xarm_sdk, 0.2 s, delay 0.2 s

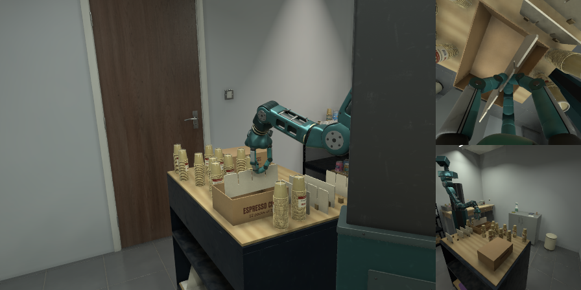R 296 436 183, 7 3 -100, -64 -77 -7, 0, tips 0 -11 153, 6 4 151, -6 4 152. Base. Camera -774 72 534, 87 44 -22, 43 -90 -5
arm.set_servo_cartesian([295.7, 436.4, 182.7, -175.8, -2.0, -40.0])
arm.set_gripper_position(1)
arm.move_thumb(0.0, -10.6, 153.0)
arm.move_index(6.3, 3.6, 151.4)
arm.move_middle(-6.4, 3.7, 151.9)
base.move(0.0, 0.0, 0.0)

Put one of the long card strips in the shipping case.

arm.set_servo_cartesian([298.5, 433.8, 137.5, -175.8, 0.1, -40.0])
arm.set_gripper_position(0)
arm.move_thumb(0.0, 4.9, 145.0)
arm.move_index(-7.8, -6.4, 141.4)
arm.move_middle(6.6, -6.3, 142.0)
base.move(-0.1, 0.0, 0.0)
